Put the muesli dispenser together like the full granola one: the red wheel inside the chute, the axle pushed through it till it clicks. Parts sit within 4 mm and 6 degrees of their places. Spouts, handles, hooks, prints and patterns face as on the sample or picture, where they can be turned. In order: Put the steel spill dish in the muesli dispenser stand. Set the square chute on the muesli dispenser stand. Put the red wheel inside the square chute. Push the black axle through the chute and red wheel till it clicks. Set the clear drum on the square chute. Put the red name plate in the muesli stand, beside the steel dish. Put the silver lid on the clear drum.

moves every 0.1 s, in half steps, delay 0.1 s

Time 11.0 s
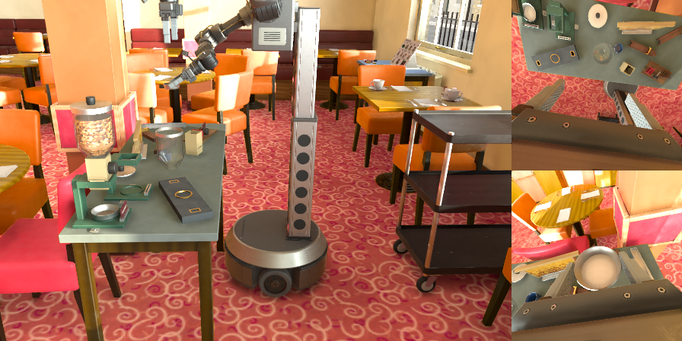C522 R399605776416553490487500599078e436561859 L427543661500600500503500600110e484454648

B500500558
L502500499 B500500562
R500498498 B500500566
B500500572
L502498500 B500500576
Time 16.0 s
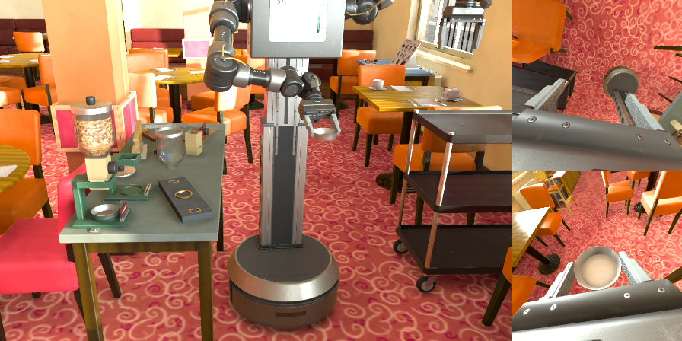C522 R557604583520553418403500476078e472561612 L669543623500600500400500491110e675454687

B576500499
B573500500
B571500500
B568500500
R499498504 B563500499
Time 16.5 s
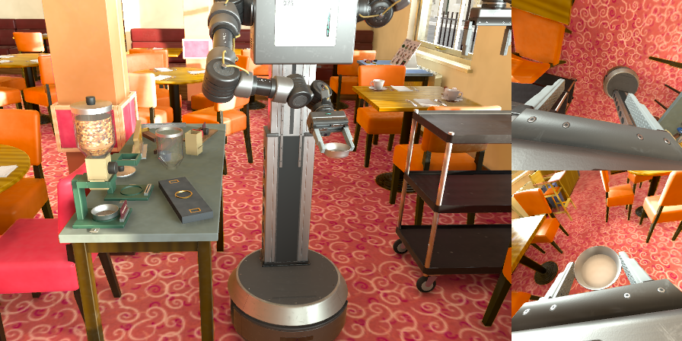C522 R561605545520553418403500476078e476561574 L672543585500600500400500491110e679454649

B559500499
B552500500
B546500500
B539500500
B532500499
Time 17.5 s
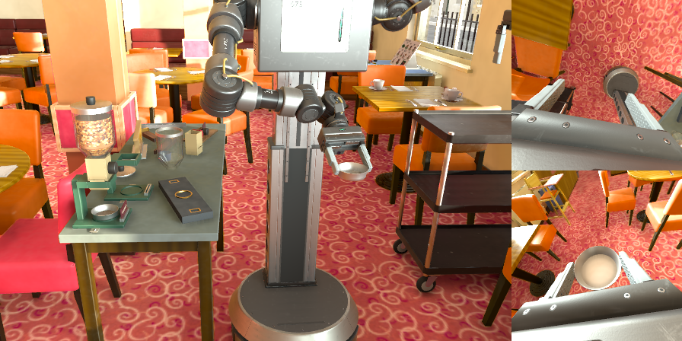C522 R563605508520553418403500476078e479561534 L675543548500600500400500492110e682454609

B499500483
B500500474
R497502497 L495500495 B500500467
B500500459
R496500499 L497500497 B500500452
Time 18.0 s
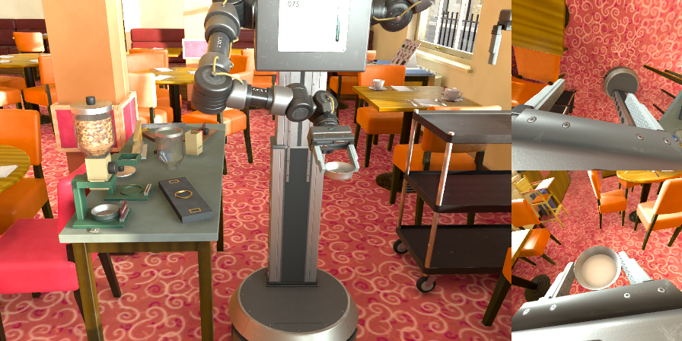C522 R553605507513553416401499484078e472561539 L667543538500600500400500500110e680454600

B500500445
R498498501 B500500439
L498498500 B500500433
B500500428
B500500424
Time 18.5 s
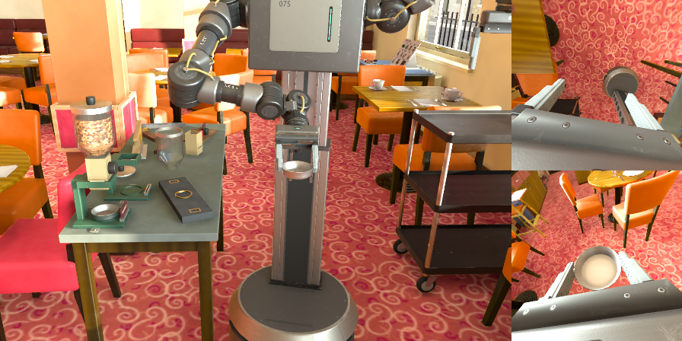C522 R525604509495553415400499505078e453561555 L643543515500600500402500521110e669454573

B500500420
L498500501 B500500417
B500500415
R500500502500502500500 B500500412
R498500501 B500500412
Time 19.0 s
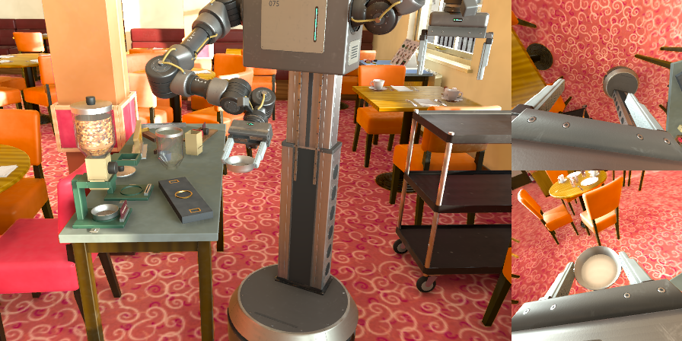C522 R487604520471553420406499534078e433561585 L602543492500600500412500548110e645454540

B500500411
L500498502 B500500412
B500500411
B500500415
B500500417
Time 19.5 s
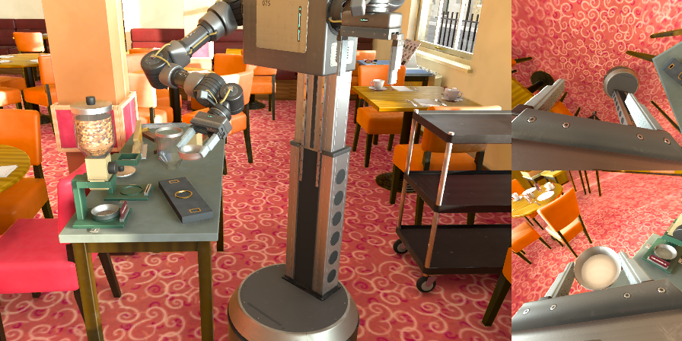C522 R453605543447553434422500562078e421561622 L553543481500600500431500573110e609454514

B500500420
B500500425
R502498500 B500500430
B500500434
B500500441
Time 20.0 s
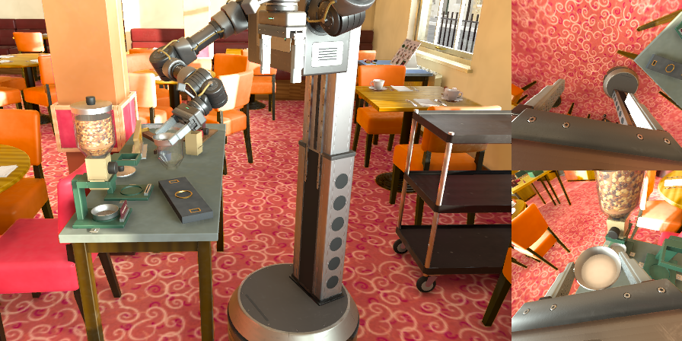C522 R430605572431553450441500581078e421561657 L510543484500600500454500589110e572454501

L504500501 B500500447
R502500499 B500500453
B500500461
L502500499 B500500468
B500500476
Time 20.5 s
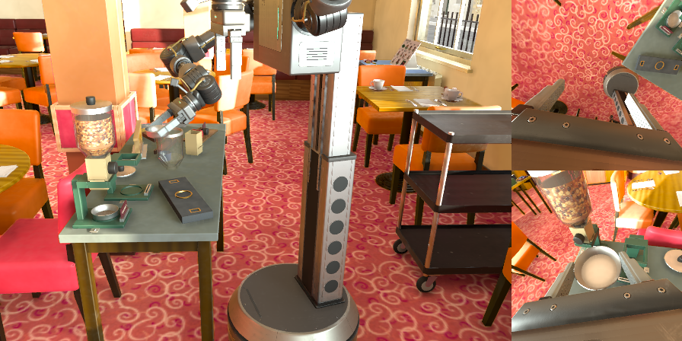C522 R421605592424553463456500590078e427561678 L484543492500600500469500595110e546454498

L502500499 B500500484
R500498498500498500500 L504498499 B500500492
hold
hold
hold
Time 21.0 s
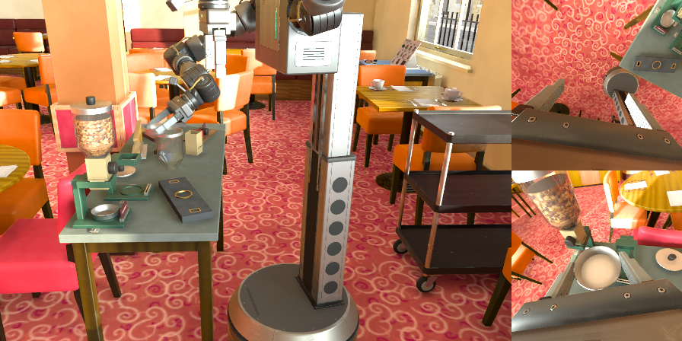C522 R419604597423553465459500591078e429561685 L479542495500600500473500596110e540454498

hold
hold
R501514504
R502530507
R504548509500502500500
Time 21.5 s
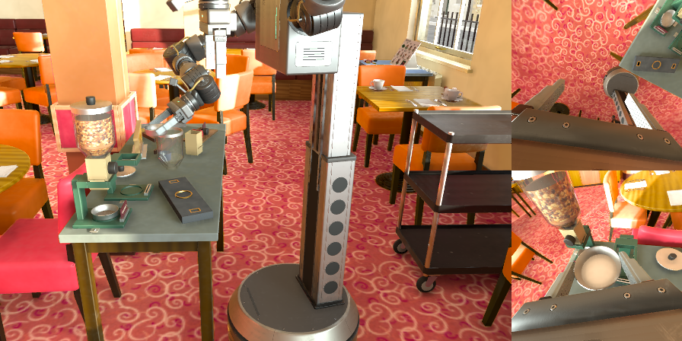C522 R419606597423553465459500591078e428561684 L479542495500600500473500596110e540454498

R505564512500506498500
R502584517500510498500
R498598524500512498500
R491604529500514498500
R485604529500518498500
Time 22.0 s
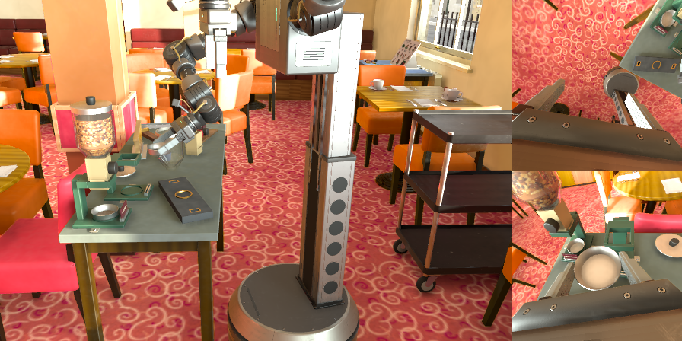C522 R419625601421553471465500594078e429559678 L479542495500600500473500596110e540454498

R476604531500522500500
R468598531500524500500
R460590527500524500500
R458574520500522502500
R460552511500514502500
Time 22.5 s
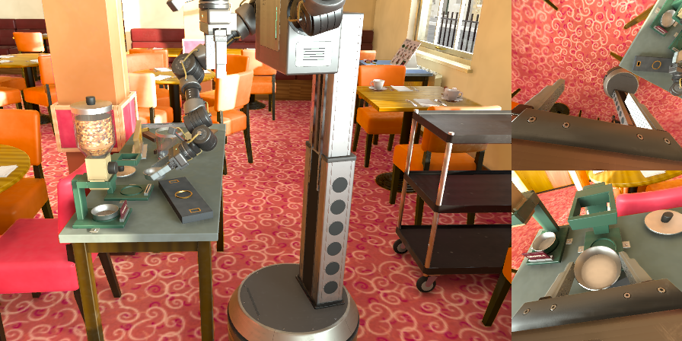C522 R411650608417553486484500599078e438570673 L479542495500600500473500596110e540454498

R464532503
R478514499
R490506500
hold
hold
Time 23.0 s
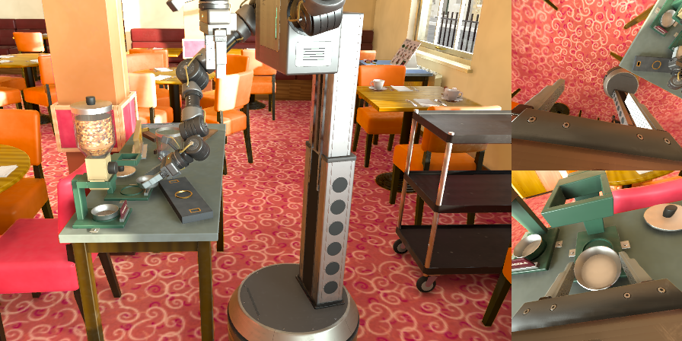C522 R405657609416553490488500599078e442574670 L479542495500600500473500596110e540454498

hold
R482498498500502502500
R462498497499502504500
R448498495499500506500
R446498495498500508500
R450500494498500508500
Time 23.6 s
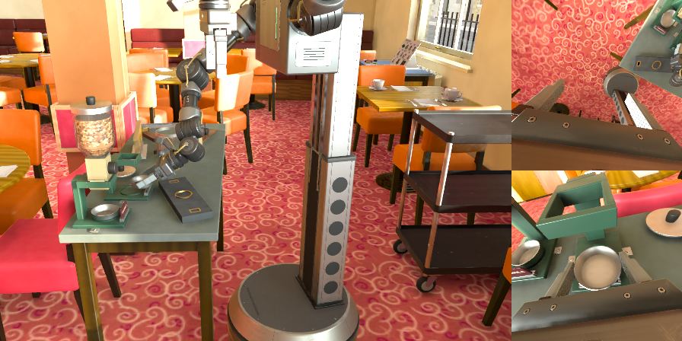C522 R399656608414551490489500599078e442574669 L479542495500600500473500596110e540454498

R458502496501500506500
R474508498501500506500
R490512500498500508500
R502514500499500506500
R504512499
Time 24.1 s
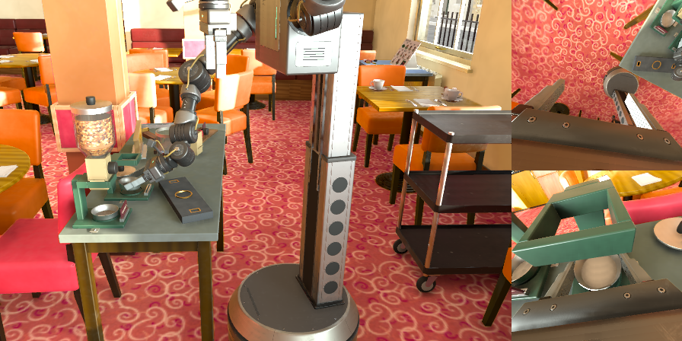C522 R390658607411545490489500599078e446575664 L479542495500600500473500596110e540454498

R506510501
R505508503500500498500
R506506501501500494500
R504506501500500490500
R500508500501500486500
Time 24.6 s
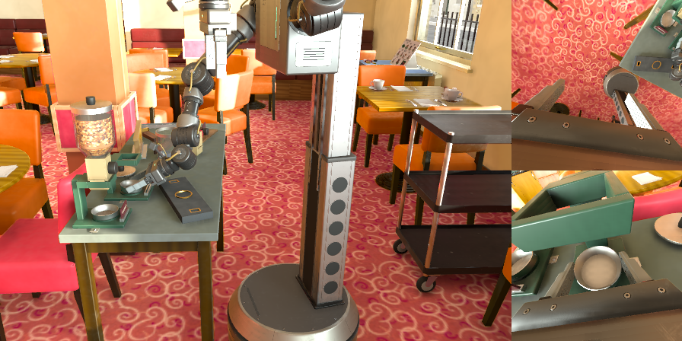C522 R391660607412546490489500599078e448576663 L479542495500600500473500596110e540454498

R496510501501500486500
hold
hold
hold
R500500500499500498519
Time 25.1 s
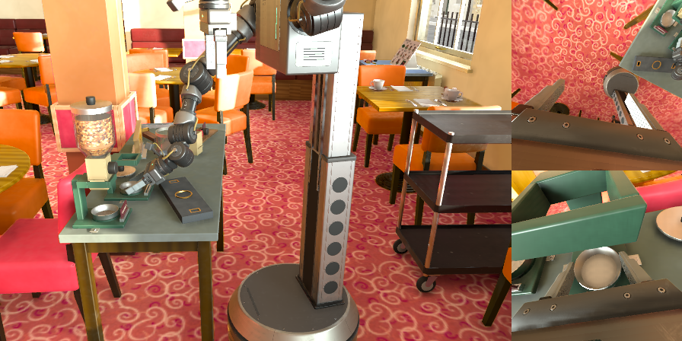C522 R391662607416553491489500599078e446576664 L479542495500600500473500596110e540454498

hold
hold
hold
R500500500
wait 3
R526490504
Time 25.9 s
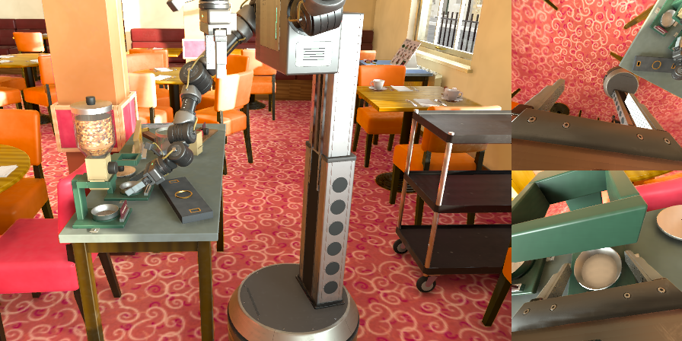C522 R391662607416554490489501599097e446576665 L479542495500600500473500596110e540454498

R552480507
R574470510
R579462513502500500500
R566450527504496499500
R539436541508492494500
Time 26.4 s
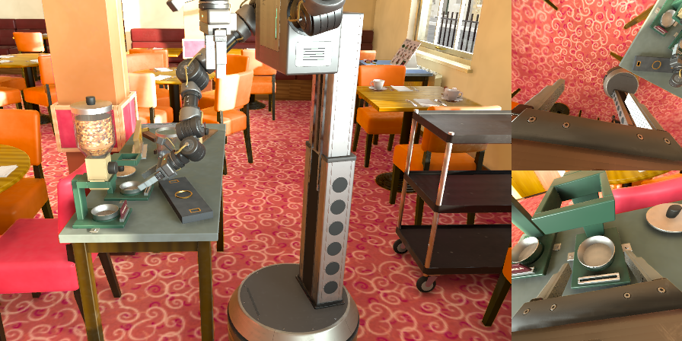C522 R403657609416554490489501599097e442574671 L479542495500600500473500596110e540454498

R515422555511486488500
R500412566515478483485
R490408572517472480500
R488412575517470480500e503500663
R492426574515472483500
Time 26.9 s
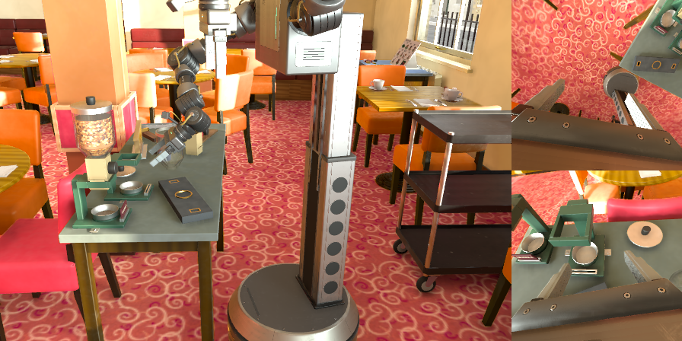C522 R408637622425564485474493596088e430566696 L479543495500600500473500596110e540454498

R496438575512474486500e551536626
R501446579510472486500e558538599
R506452592510470486500e552520589
R510460608510470486500e532484595
R518468618510470486500e524454611
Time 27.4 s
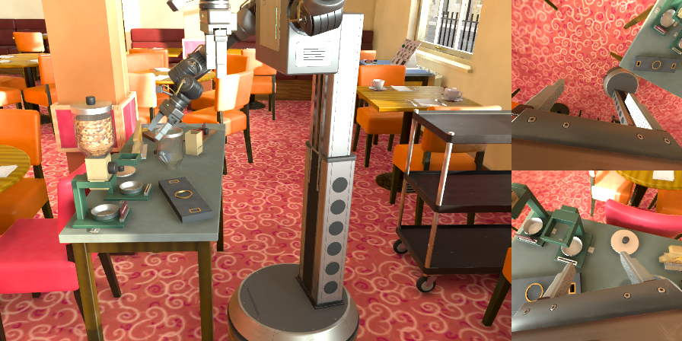C522 R408621641439575475450488586082e441573726 L479542495500600500473500596110e540454498

R526480620510468486500e533440624
R530488619508468485500e555444629
R533492617505468487500
R537496616505468489500
R538500612503468488500
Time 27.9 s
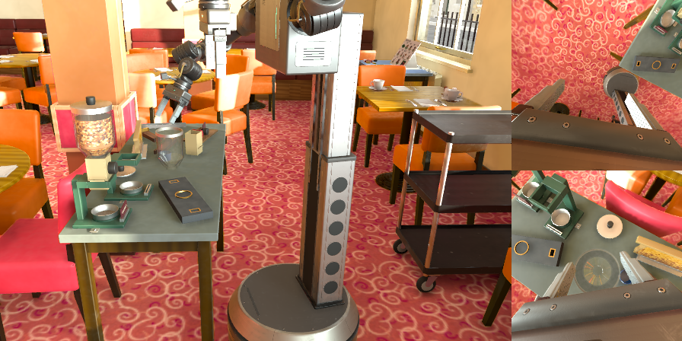C522 R414616671456583466428490568082e452560757 L479542495500600500473500596110e540454498

R540506613500470490500
R542510613500470492500
R546516612500470492500
R548524607498472493500
R549534603498474493500
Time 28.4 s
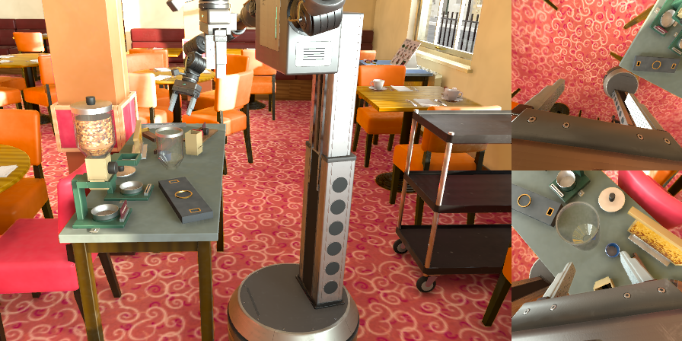C522 R424618699473587458412495547082e470538780 L479542495500600500473500596110e540454498

R548542598497476495500
R541548582497482495500
R534554562499488498500
R519554530
R506544508500498500500
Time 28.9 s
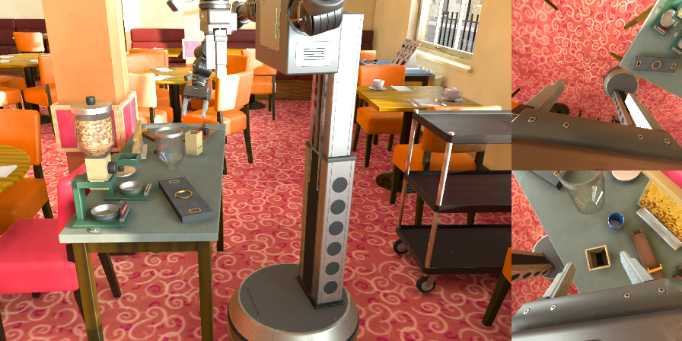C522 R435628721485587452405500530082e478526786 L479542495500600500473500596110e540454498

R500524498
R500508498
hold
hold
R500500500
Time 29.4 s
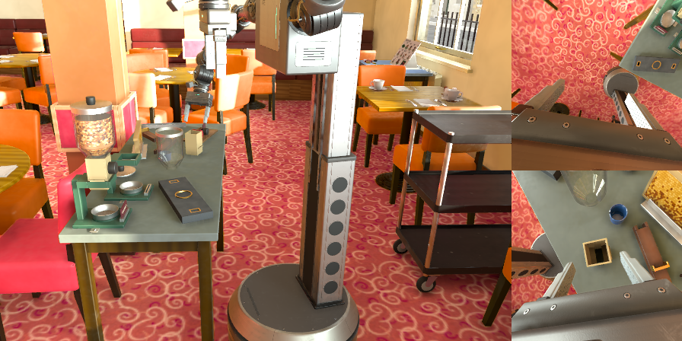C522 R435634722485587452404500529082e478530786 L479542495500600500473500596110e540454498

hold
R498502500
R498516493
R498532485
R495548478500502500500
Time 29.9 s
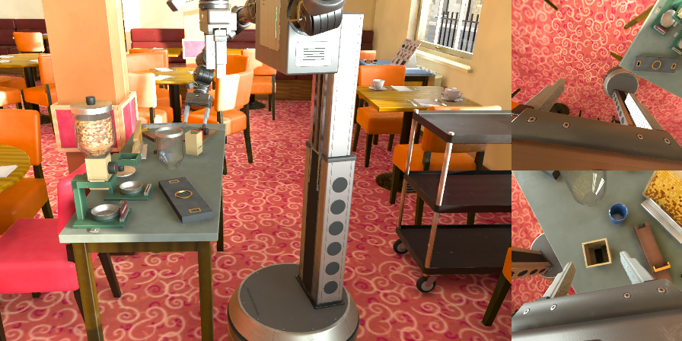C522 R435636721485587452404500529082e478531785 L479542495500600500473500596110e540454498

R493554478
R493554478
R494546482
R495532486
R498522491
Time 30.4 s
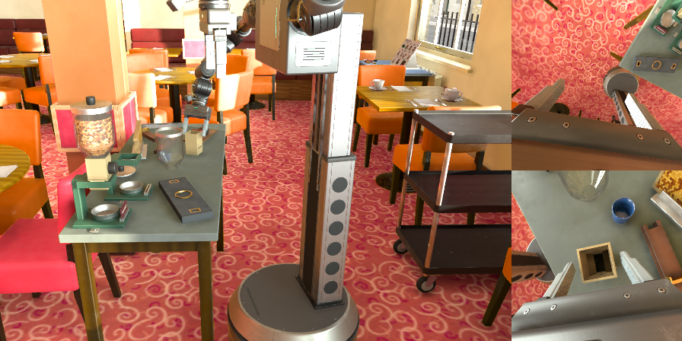C522 R434649716485586452405500530082e477544781 L479542495500600500473500596110e540454498

R499510496
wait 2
R500500500
hold
R500500500500500500460
R500500500500500500460
R500500500500500500460
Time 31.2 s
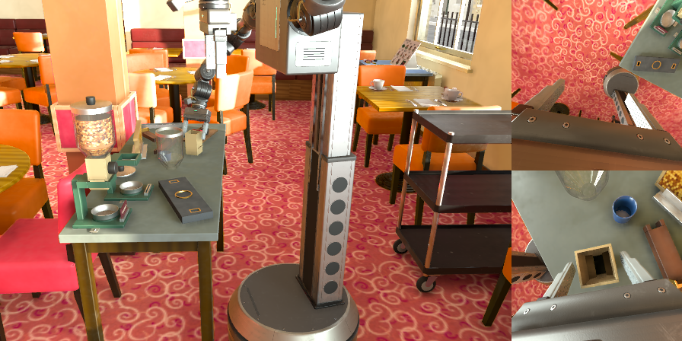C522 R433651715485587452405500530082e476547780 L479542495500600500473500596110e540454498

R500500500500500500460
R500500500500500500460
R500500500500500500490
R500500500500500500490
R500500500500500500490
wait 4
R500484500
R498464500
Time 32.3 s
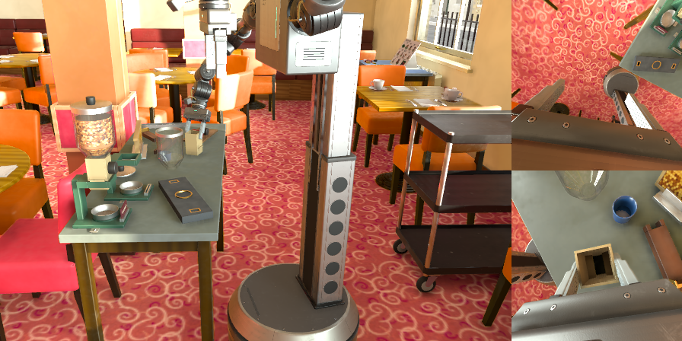C522 R433651715485587452405500530056e476547780 L479542495500600500473500596110e540454498

R487440495500502500500
R474428487500504498500
R452418478503510497500
R433416469505516495500
R420420464508520494500
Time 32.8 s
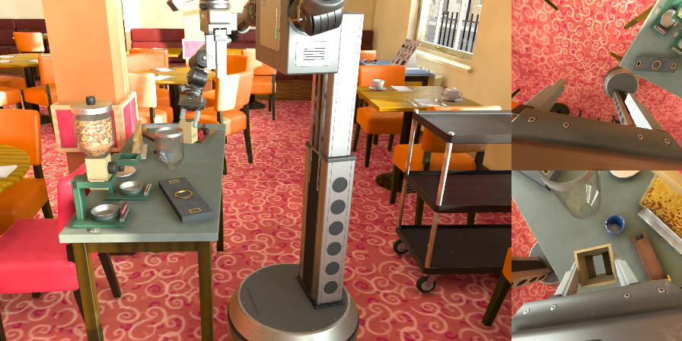C522 R427634712484587454406501535056e475540782 L479542495500600500473500596110e540454498

R413424462510524494500
R412428458510526494500
R415432452510528494500
R420436441510528494500
R425442428509528496500e404508423
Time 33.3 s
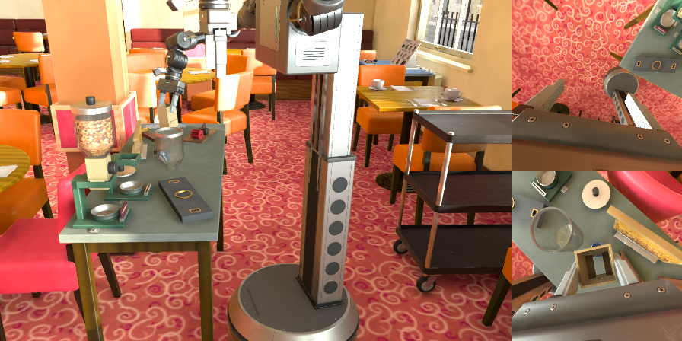C522 R406616702480592465416502554056e461544773 L479542495500600500473500596110e540454498

R435450414509528496500e397488415
R443460406509530498500e397470409
R458470397509530498500e401464399
R467478391509530498500e406458388
R479484386506532499500e415454378
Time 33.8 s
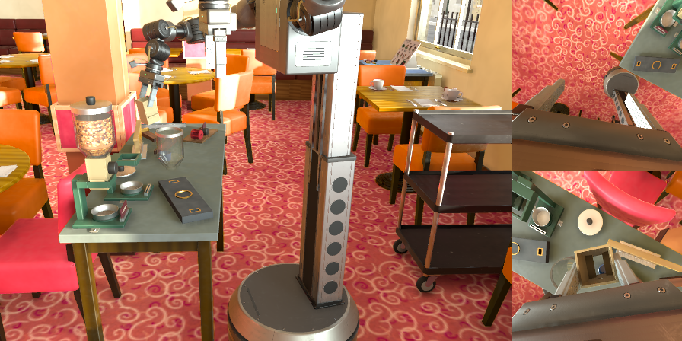C522 R391606679475594478432499574056e436541751 L479542495500600500473500596110e540454498

R484490383508532502500e422448367
R490494384508532502500e434444360
R490494382508534502500e445440348
R494494383505534503500e460440344
R496496384505534503500e476440338
